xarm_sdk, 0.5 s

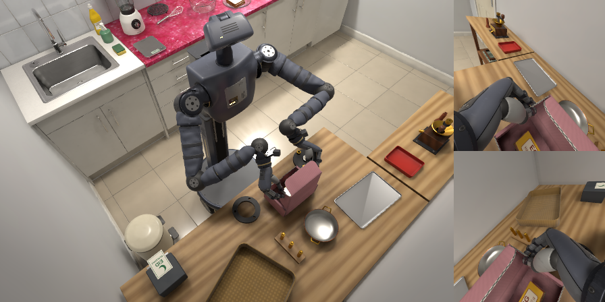R 560 -136 168, 67 35 -65, 31 -93 -17, 0, tips 16 40 125, 21 55 125, 4 54 125, -13 51 122, -28 51 109. L 569 62 169, 63 -42 -65, -41 -89 17, 0, tips 15 -37 124, 21 -51 126, 4 -51 124, -12 -49 122, -28 -50 109. Base. Camera 827 -590 1220, -46 33 -82, 64 77 -5
right.set_servo_cartesian([559.8, -135.7, 168.4, -165.5, -47.5, 7.8])
right.set_gripper_position(0)
right.move_thumb(15.7, 40.2, 124.8)
right.move_index(20.6, 54.6, 125.1)
right.move_middle(4.3, 53.6, 125.2)
right.move_ring(-13.0, 50.9, 121.9)
right.move_little(-27.5, 51.4, 109.4)
left.set_servo_cartesian([569.3, 61.7, 169.1, 165.1, -47.6, -13.5])
left.set_gripper_position(0)
left.move_thumb(15.3, -37.2, 124.4)
left.move_index(20.6, -51.0, 125.7)
left.move_middle(3.6, -51.2, 123.8)
left.move_ring(-12.4, -48.7, 122.0)
left.move_little(-28.1, -49.8, 108.8)
base.move(0.0, 0.0, 0.0)

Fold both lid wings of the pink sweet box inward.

right.set_servo_cartesian([538.8, -129.7, 151.0, -168.0, -62.7, 5.0])
right.set_gripper_position(4)
right.move_thumb(15.8, 58.2, 117.8)
right.move_index(20.7, 47.2, 122.0)
right.move_middle(4.7, 47.7, 122.4)
right.move_ring(-12.0, 45.7, 119.6)
right.move_little(-27.6, 51.3, 109.4)
left.set_servo_cartesian([546.9, 57.3, 151.7, 167.9, -62.9, -11.0])
left.move_thumb(16.5, -55.3, 117.4)
left.move_index(20.2, -43.9, 122.3)
left.move_middle(3.8, -49.4, 123.0)
left.move_ring(-11.8, -46.0, 120.9)
left.move_little(-28.0, -49.7, 108.7)
base.move(0.1, 0.0, 0.0)
